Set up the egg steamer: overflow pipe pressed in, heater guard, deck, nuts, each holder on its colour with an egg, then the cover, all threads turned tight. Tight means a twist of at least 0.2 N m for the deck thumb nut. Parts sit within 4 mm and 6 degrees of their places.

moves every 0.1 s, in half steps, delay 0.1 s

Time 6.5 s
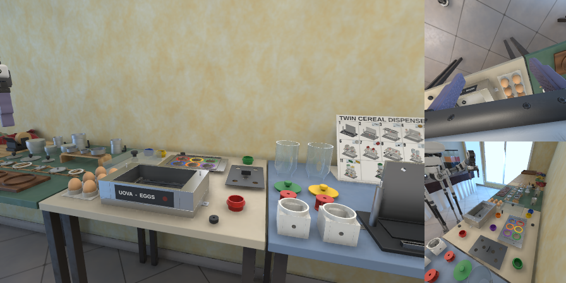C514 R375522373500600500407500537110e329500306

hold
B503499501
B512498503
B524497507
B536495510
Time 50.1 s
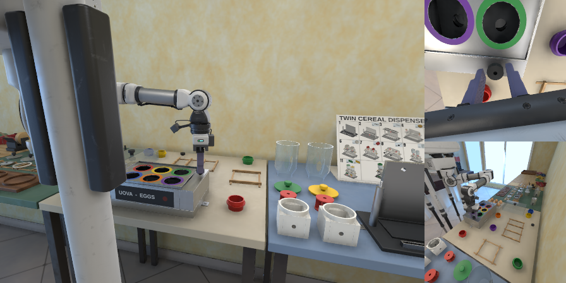C514 R493568422500600500489500599035e403503428

R503500501500398500500
R503500501500384500500
R500500500500382500500
R500500500500382500500
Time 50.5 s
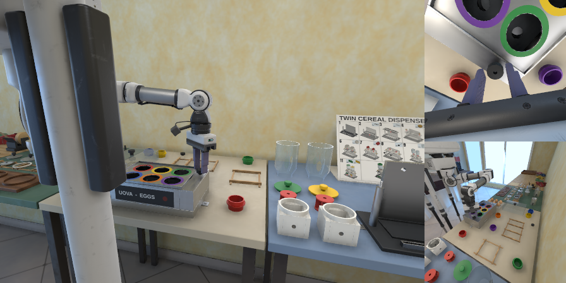C514 R494568422500600500424500565035e404501428

R500500500500382500500e497494499
R500500500500384500500
R500500500500384500500
R500500500502382499500
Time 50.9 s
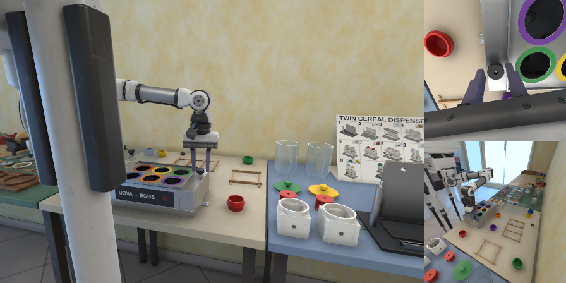C514 R493568422500600500401500483035e404499428

R500500500502382499500
R500500500500382500500
R500500500500382500500e500496500
R500500500500382500500
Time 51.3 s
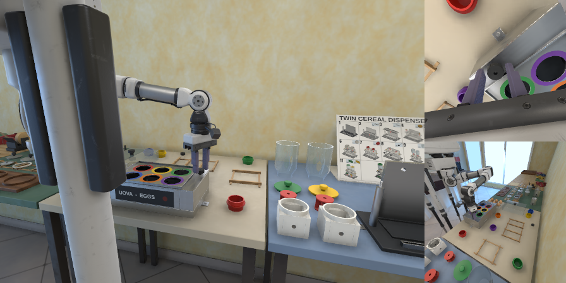C514 R493568422500600500452500412035e405496428

R500500500500382500500
R500500500500384500500
R500500500500384500500
R500500500500382500500
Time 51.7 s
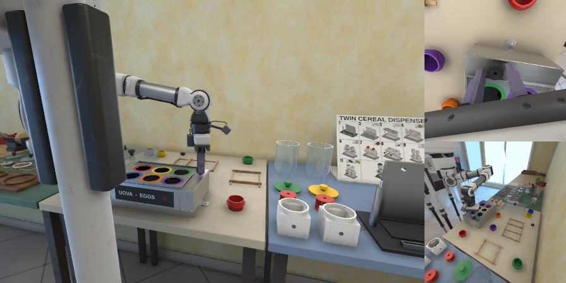C514 R493568422500600500537500407035e405493427

R500500500502382499500
R500500500502382499500
R500498500500382500500
R500500500500382500500
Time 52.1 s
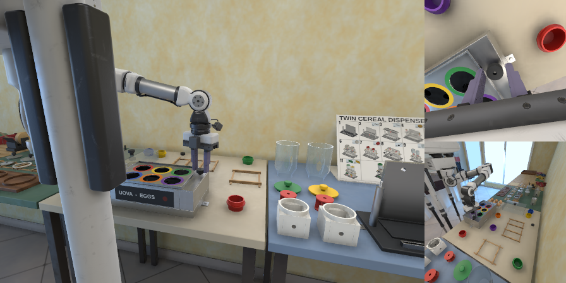C514 R493568422500600500596500471035e406489427

R500500500500384500500
R500500500500384500500e503484496
R500500500500382500500
R500500500500382500500
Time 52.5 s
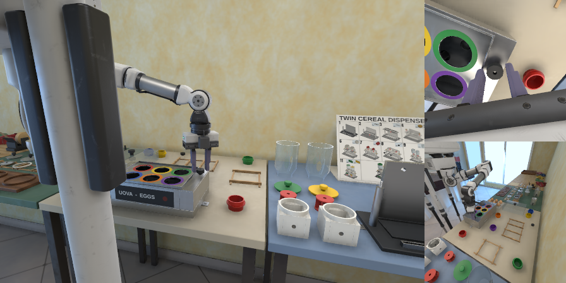C514 R493568422500600500583500555035e407485426

R500500500500402500500
R500500500500446500500
hold
hold
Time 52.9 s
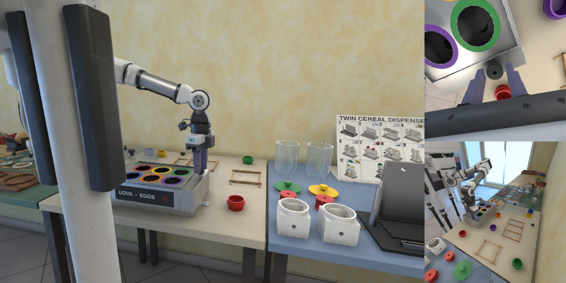C514 R493568422500600500540500592035e408482425

R502500499500500500465
hold
R500500500
hold
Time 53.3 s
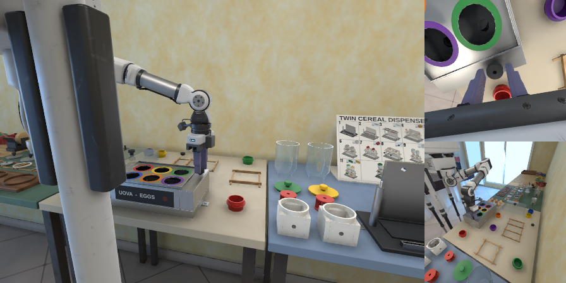C514 R494568422500600500539500592027e408482425

hold
hold
R500500500500504500500
R500500500500542500500
R500500500500588500500
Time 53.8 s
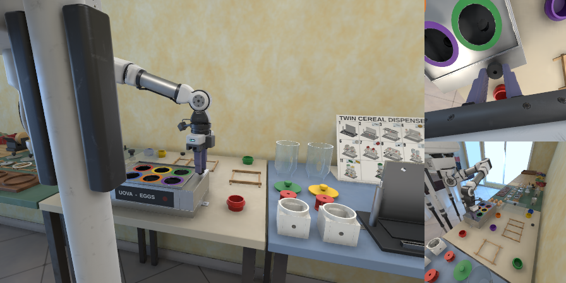C514 R494568422500600500544500590026e408482425

R499500503500610500500
R499500503500616500500
R501500502500618500500e497528506
R501500502500618500500
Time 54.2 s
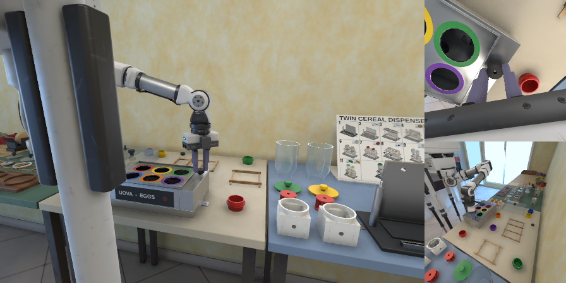C514 R493568422500600500596500528026e406487426

R501500502500618500500
R502500504500618500500
R502500504500618500500
R504500503500616500500
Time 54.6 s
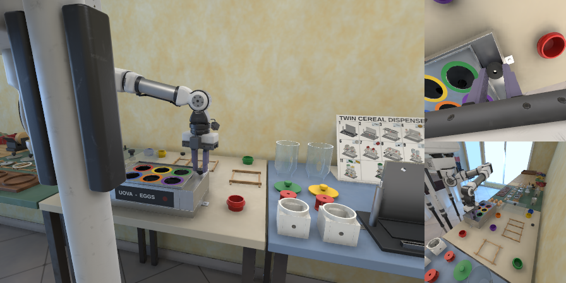C514 R493568422500600500582500443026e405492427

R504500503500616500500
R504500503500618500500
R504500503500618500500
R504500500499616498500
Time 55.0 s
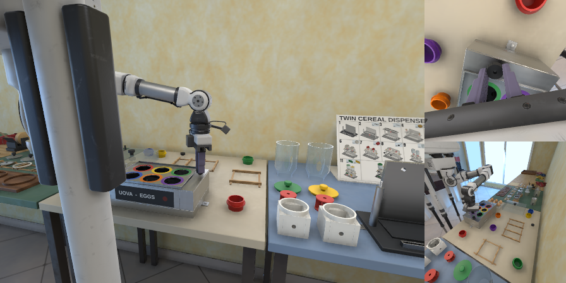C514 R493568422499600500508500400026e405495428

R504500500499592498500
R504500500499560498500
R504500500499544498500
R504500500499540498500
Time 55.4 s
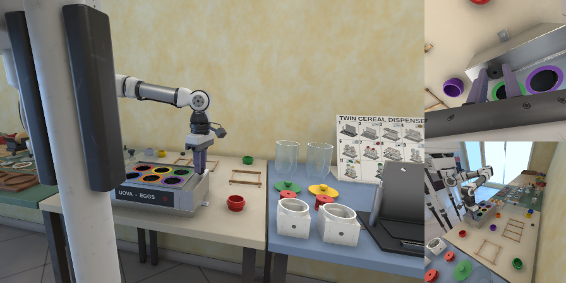C514 R493568423499600500450500413025e405496428

R504500498499538498500
R504500498499540498500
R504500498499566498500e501518502
R504500498497596499500
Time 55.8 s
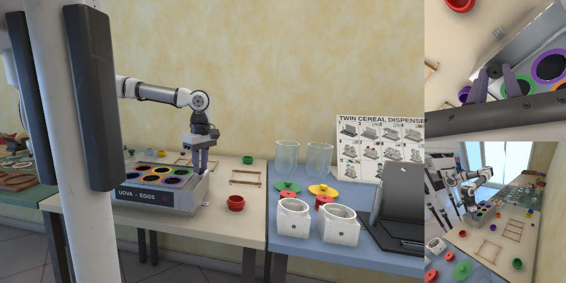C514 R493568423500600501425500434025e404498428

R504500498497612499500
R504500498498618501500
R503500496498618501500
R501500497498618501500
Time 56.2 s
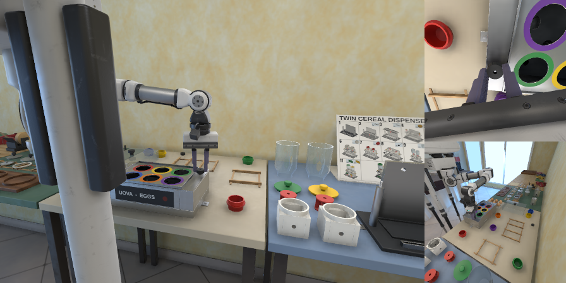C514 R493568423500600501401500513025e404501428

R501500497498618501500
R501500497498618501500
R501500497498618501500
R499500498500614500500
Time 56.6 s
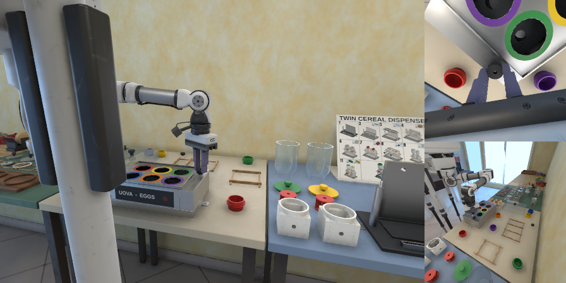C514 R494568423500600500447500585025e404503428

R500500500500578500500
R500500500500532500500
hold
hold
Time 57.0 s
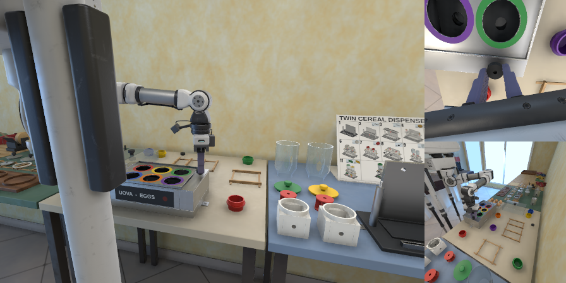C514 R494568422500600500491500600025e404503429

R500500500500500500510
hold
hold
hold
R500500500500496500500
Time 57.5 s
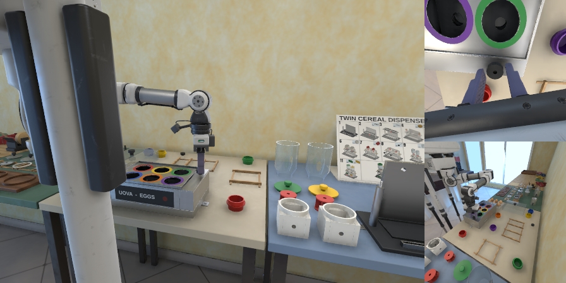C514 R494568422500600500491500600035e404503429

R500500500500460500500
R500500500500412500500
R500500500500388500500e500498500
R500500500500384500500
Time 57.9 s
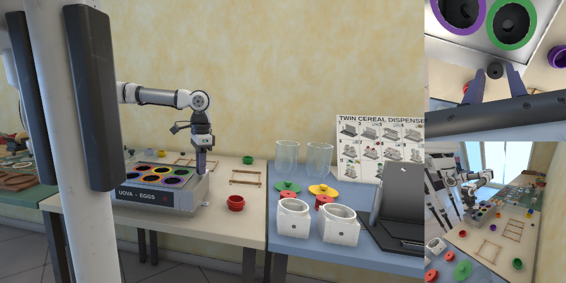C514 R494568422500600500450500587035e404502428

R500500500500382500500
R500500500500382500500
R500498500500382500500
R500500500500382500500
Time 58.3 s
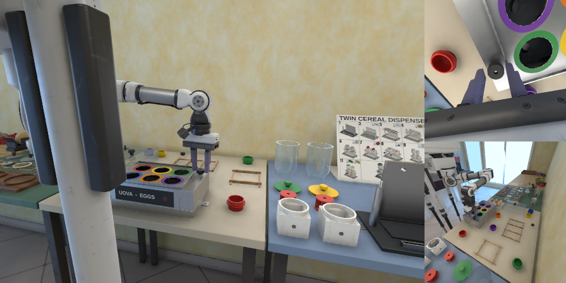C514 R494568422500600500401500516035e404500428

R500500500500382500500
R500500500500382500500
R500500500500382500500e497494499
R500500500500382500500
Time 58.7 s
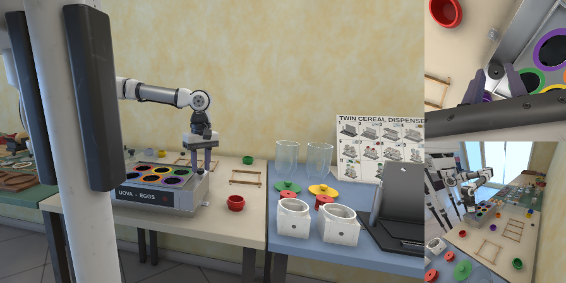C514 R494568422500600500426500433035e405498428

R500500500500384500500
R500500500500384500500
R500500500500382500500
R500500500500382500500
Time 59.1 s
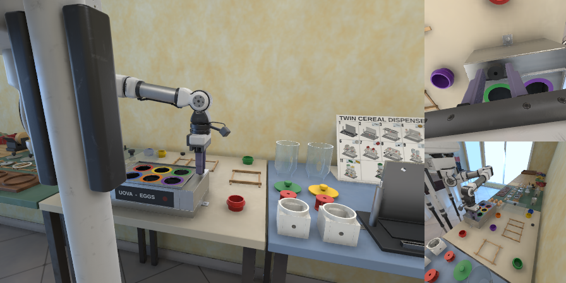C514 R494568422500600500505500400035e405495428

R500500500500382500500
R500500500502382499500e501488497
R500500500503382501500
R500500500500382500500
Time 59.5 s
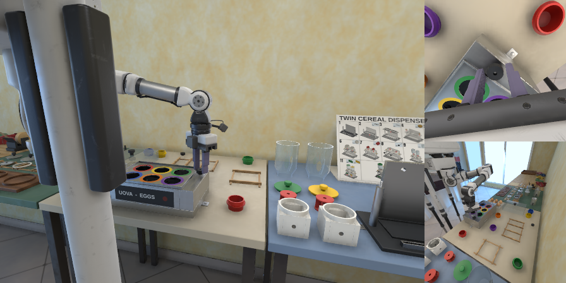C514 R494568422500600500581500441035e406491427

R500500500500382500500
R499500498500382500500
R500500500500384500500
R500500500500384500500e503484496
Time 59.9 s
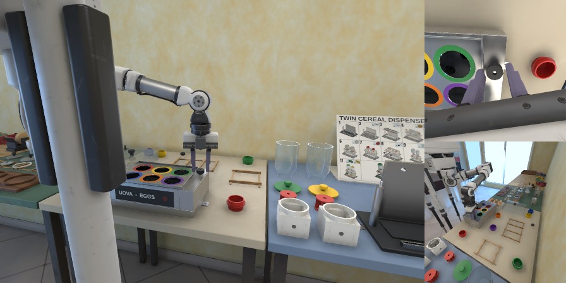C514 R494568422500600500597500526035e406487426

R500500500500382500500
R500500500500384500500
R500498500500422500500
R500500500500470500500
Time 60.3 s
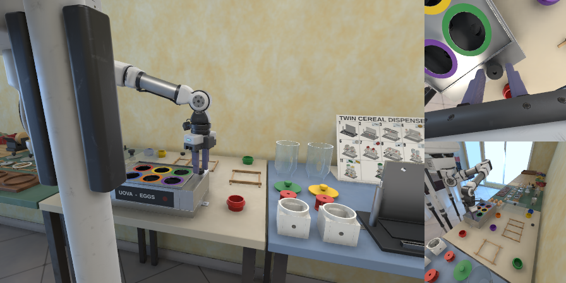C514 R494568422500600500545500589035e407483425

R500500500
hold
R500500500500500500465
hold
hold
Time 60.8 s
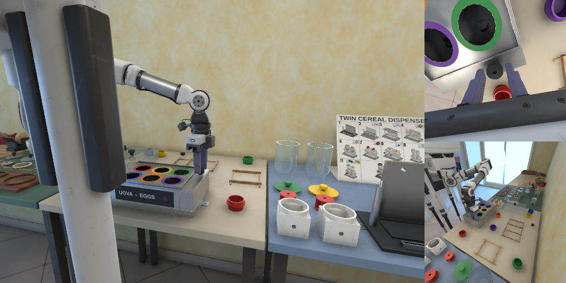C514 R494568422500600500539500592035e408483425

hold
hold
hold
R500500500500504500500
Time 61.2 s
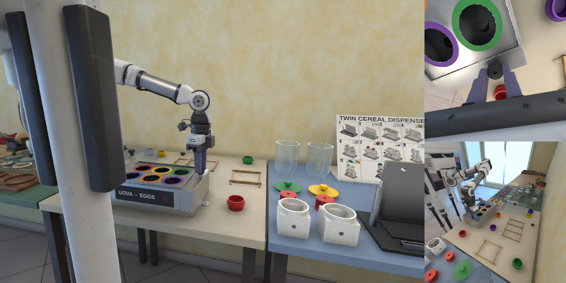C514 R493568422500600500539500592026e407483425

R500500500500540500500
R500500500500586500500
R501500502500612500500
R501500502500616500500
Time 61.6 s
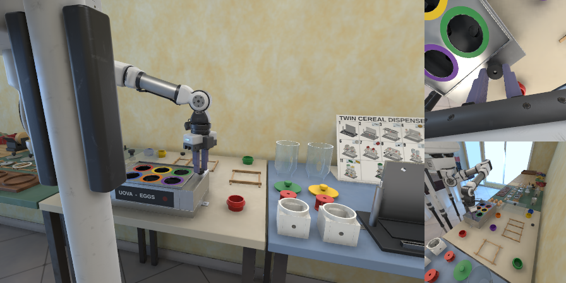C514 R493568422500600500581500558026e407485426

R501500502500590500500
R501500502500560500500
R501500502500544500500
R501500502500538500500
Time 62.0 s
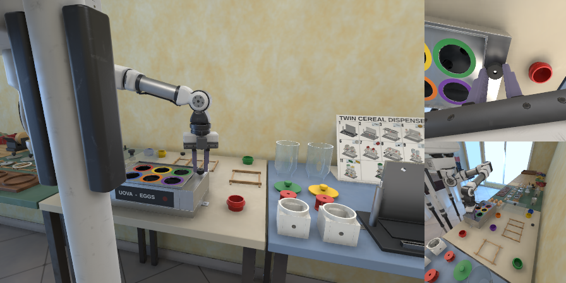C514 R493568422500600500600500509026e406488426

R501500502500538500500e497514504
R501500502500540500500
R501500502500566500500
R503500501500596500500
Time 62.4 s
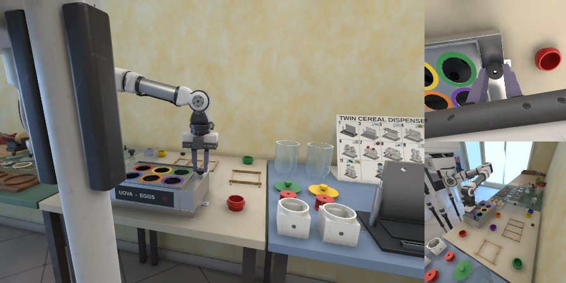C514 R493568422500600500596500472026e405491427

R503500501500612500500
R503500501500618500500
R503500501500618500500
R503500501500618500500
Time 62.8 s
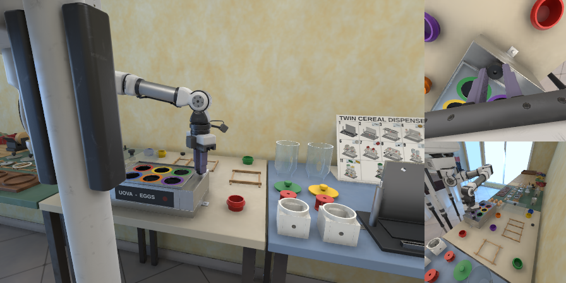C514 R493568422500600500541500409026e405494427

R503500501500618500500
R503500501500618500500
R503500501500618500500e499520503
R503500501497618499500
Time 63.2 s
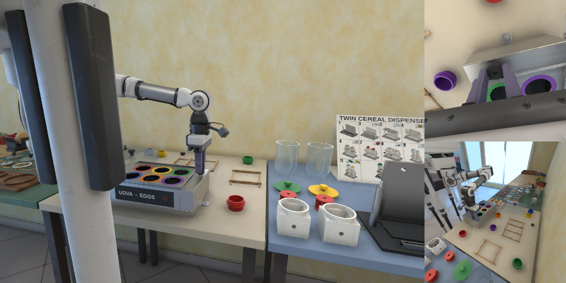C514 R493568422500600501454500411026e404497428

R502500499497618499500
R502500499498618501500
R502500499500618500500
R502500499500618500500
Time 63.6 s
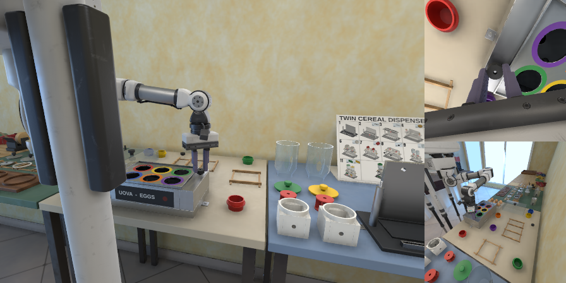C514 R493568423500600500402500479026e404500428

R502500499498618501500
R502500499498618501500
R502500499500618500500
R502500499500618500500
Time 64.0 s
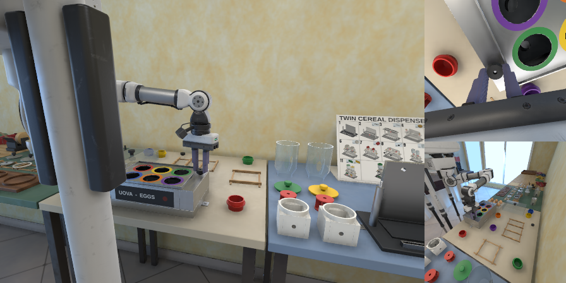C514 R493568422500600500423500563026e404502428

R502500499500618500500
R502500499500614500500
R500500500500576500500
R500500500500530500500
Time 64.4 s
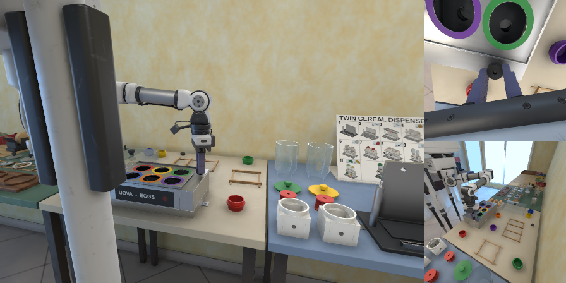C514 R493568422500600500488500599026e404503429

hold
hold
R500500500500500500510
hold
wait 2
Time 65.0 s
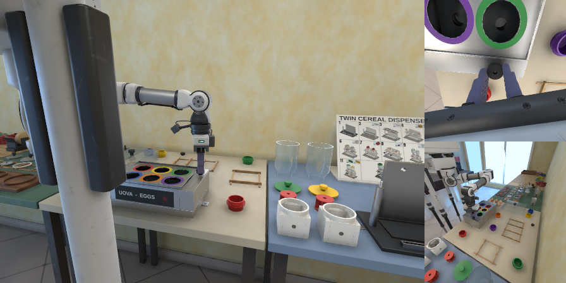C514 R493568422500600500490500600026e404503429

hold
hold
R500500500500482500500
R500500500500436500500e500502500
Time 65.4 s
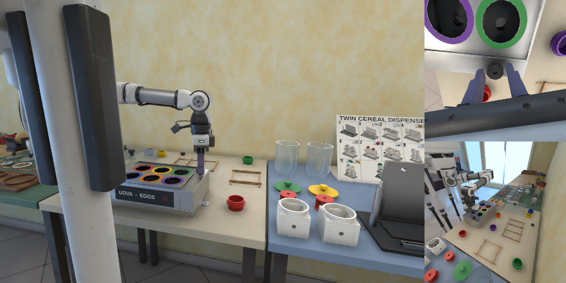C514 R493568422500600500489500599036e404503429

R500500500500398500500
R500500500500386500500
R500500500500384500500
R500500500500382500500
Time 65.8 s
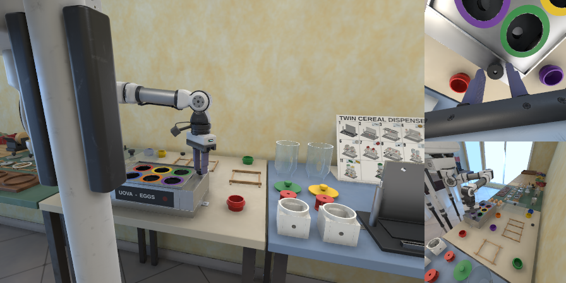C514 R493568422500600500425500566036e404502428

R500500500500382500500e497494499
R500500500500382500500
R500500500500382500500
R500500500500382500500
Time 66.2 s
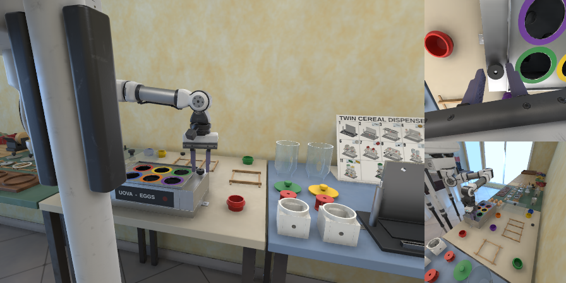C514 R493568422500600500402500483036e404500428

R500500500500382500500
R500500500500384500500e502492499
R500500500500384500500
R500500500500382500500
